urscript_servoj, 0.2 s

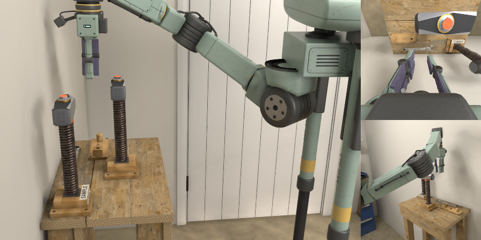R joints 48 113 -67 77 -72 115 33, 747 -50 277, 3 1 -100, -9 100 0, 30. Torso joints 600. Base. Camera 538 1085 536, -3 -94 -33, -100 3 0
servoj([0.8373, 1.9728, -1.1651, 1.3364, -1.2506, 2.0026, 0.5696])
rq_move(190)
set_torso([0.600])
set_base([0.000, 0.000, 0.0000])

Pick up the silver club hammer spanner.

servoj([0.8581, 1.9489, -1.2050, 1.3713, -1.2669, 1.9540, 0.2085])
set_base([0.000, 0.000, -0.0001])
